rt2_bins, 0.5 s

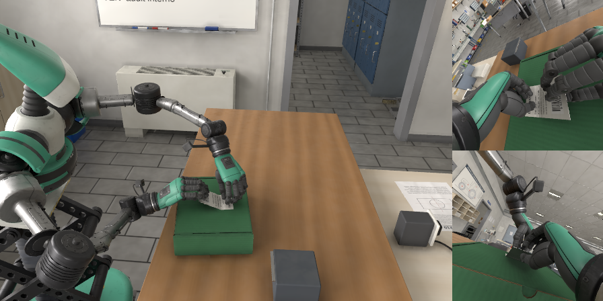R 550 -80 916, 90 21 -39, 42 -9 90, 17, tips 14 30 124, 21 61 125, 4 63 126, -12 62 121, -27 62 110. L 626 -81 891, 1 0 -100, -45 89 -1, 12, tips 16 -33 125, 21 -60 125, 4 -61 126, -12 -61 121, -28 -63 109. Base. Camera 561 -1020 1597, 6 87 -49, 100 -6 1

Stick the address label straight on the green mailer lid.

0 106 126 134 128 128 128 179 129 123 128 128 131 128 128 131 128 128 132 128 128 135 128 128 128 128 128 128 128 221 128 128 128 128 128 128 128 128 128 128 128 128 128 128 128 128 128 128
